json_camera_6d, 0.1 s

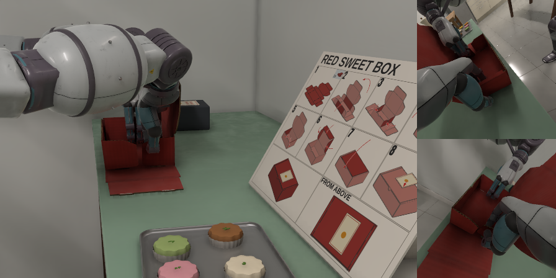R -128 29 1010, 0 97 25, -19 -24 95, 0, tips 24 45 133, 28 64 135, 9 56 79. L -205 -13 1214, -3 95 32, -26 -31 91, 27, tips 22 -35 153, 29 -85 154, 6 -81 155. Base. Camera 318, 0 -97 -25
{"right": {"position": [-0.128, 0.029, 1.010], "rotation": [-0.981, 0.049, -0.188, -0.194, -0.243, 0.950], "gripper": 0.000, "thumb": [0.024, 0.045, 0.133], "index": [0.028, 0.064, 0.135], "middle": [0.009, 0.056, 0.079]}, "left": {"position": [-0.205, -0.013, 1.214], "rotation": [-0.965, 0.059, -0.256, -0.261, -0.312, 0.913], "gripper": 0.027, "thumb": [0.022, -0.035, 0.153], "index": [0.029, -0.085, 0.154], "middle": [0.006, -0.081, 0.155]}, "base": [0.000, 0.000, 0.000]}

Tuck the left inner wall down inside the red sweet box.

{"right": {"position": [-0.128, 0.031, 1.011], "rotation": [-0.980, 0.047, -0.192, -0.197, -0.243, 0.950], "gripper": 0.000, "thumb": [0.025, 0.055, 0.129], "index": [0.030, 0.055, 0.129], "middle": [0.009, 0.056, 0.079]}, "left": {"position": [-0.204, -0.019, 1.214], "rotation": [-0.965, 0.056, -0.256, -0.261, -0.304, 0.916], "gripper": 0.027, "thumb": [0.022, -0.035, 0.153], "index": [0.030, -0.083, 0.154], "middle": [0.006, -0.081, 0.155]}, "base": [0.000, 0.000, 0.000]}
